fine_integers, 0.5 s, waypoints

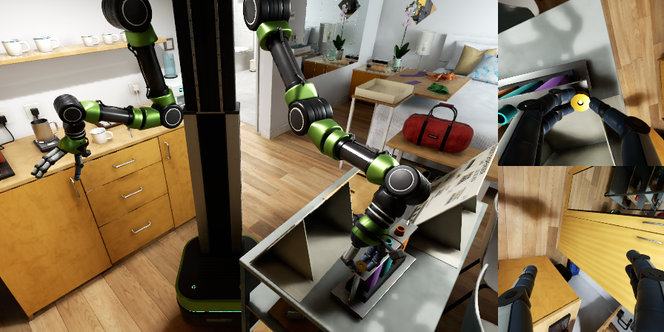R 301 -482 198, 45 -45 -77, 74 -29 61, 126, tips 0 -75 146, 12 74 147, -12 74 147. L 650 435 154, -1 2 -100, 35 -94 -2, 17, tips 0 19 144, 12 -16 145, -12 -15 145. Base. Camera 1130 156 744, -85 1 -53, 1 100 0
30116,-48217,19776,20926,12906,2085,12610,0,-7487,14558,1152,7369,14672,-1151,7369,14672,64995,43535,15428,-30732,-5518,98,1675,0,1855,14370,1152,-1581,14536,-1152,-1479,14541,0,0,0

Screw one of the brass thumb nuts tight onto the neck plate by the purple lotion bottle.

30199,-48146,19784,20932,12915,2069,12610,0,-7483,14560,1151,7360,14675,-1152,7360,14675,65002,43397,15508,-31350,2327,39,187,0,553,13973,1152,-581,14236,-1152,-589,14252,2,9,0
